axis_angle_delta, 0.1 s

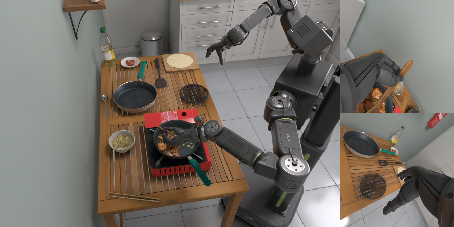R 486 -25 301, 0 0 -100, 98 -18 0, 81, tips 13 -10 103, 18 89 104, 3 90 105, -11 90 102, -24 88 86. L 406 532 300, 99 -10 -10, -5 -91 42, 0, tips 13 -31 104, 18 -43 104, 3 -41 104, -11 -39 100, -24 -72 92. Camera -32 1091 1108, 42 -57 -71, -81 -58 -1

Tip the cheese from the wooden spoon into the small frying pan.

left position: 0.0 0.0 0.0; rotation: -0.29 0.95 0.08 0.1; thumb: 0.4 -3.8 -2.4; index: -0.2 2.1 -1.2; middle: 0.1 1.2 -0.7; ring: 0.1 0.4 -0.2; little: 0.1 0.0 0.0
